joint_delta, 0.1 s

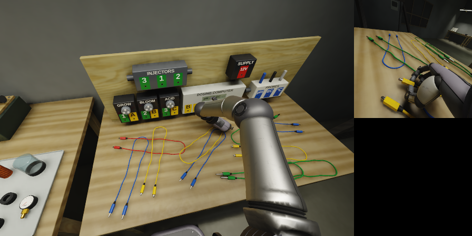R joints 103 23 24 65 99 81 11, 537 -368 9, 31 -47 -83, -83 -56 0, 1, tips 12 28 91, 18 46 92, 5 37 54, -9 34 49. Torso joints 710. Base. Head -12 48. Camera 128 -18 601, 66 -14 -74, -21 -98 0

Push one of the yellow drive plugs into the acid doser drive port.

R500500500500500500500499t503505498i499495498m500500499r500500499 B500500500
